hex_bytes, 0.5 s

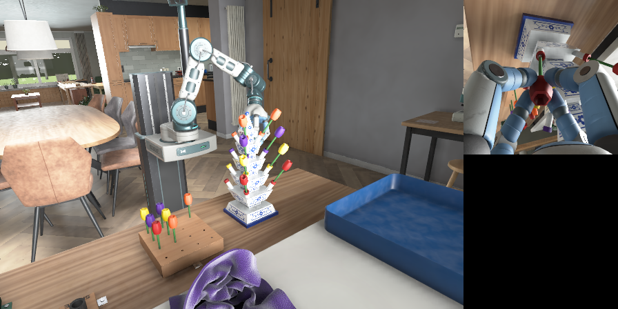R 71 331 1101, -10 85 -52, 11 -51 -85, 20, tips 0 -19 157, 19 0 157, 0 20 158, -20 0 157. Base. Camera 1306, -2 32 95, 100 5 0

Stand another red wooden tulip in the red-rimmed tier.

7FA7F99AC7F180F80FF84800800800800800800800800800800800800800800800
